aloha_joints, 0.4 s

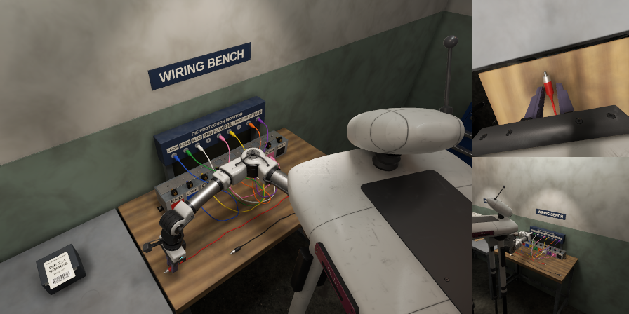R joints -23 92 -97 100 -90 73 11, 382 528 880, -7 16 -98, 93 37 -1, 24. Torso joints 655. Base. Camera -212 439 1872, 73 -19 -65, -26 -97 -1
[-0.396, 1.607, -1.693, 1.739, -1.578, 1.270, 0.186, 0.22, 0.655, 0.000, 0.000, 0.000]

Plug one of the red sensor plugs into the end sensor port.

[-0.398, 1.604, -1.698, 1.737, -1.583, 1.266, 0.187, 0.00, 0.655, 0.000, 0.000, 0.000]
